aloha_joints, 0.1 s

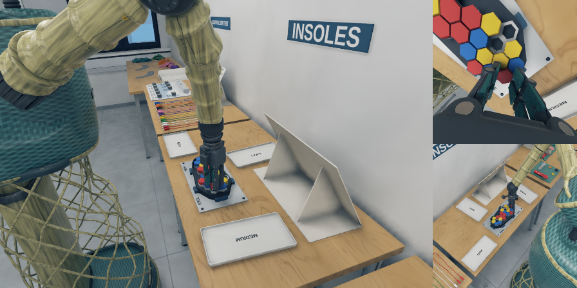R joints 124 41 17 124 -93 -37 40, 560 -303 74, -1 -1 -100, 47 -88 0, 29. Torso joints 807. Base. Camera 329 -1034 641, 28 84 -47, 94 -34 -4
[2.167, 0.710, 0.305, 2.171, -1.615, -0.652, 0.693, 0.26, 0.807, 0.000, 0.000, 0.000]

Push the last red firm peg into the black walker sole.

[2.161, 0.708, 0.304, 2.170, -1.623, -0.647, 0.691, 0.16, 0.807, 0.000, 0.000, 0.000]
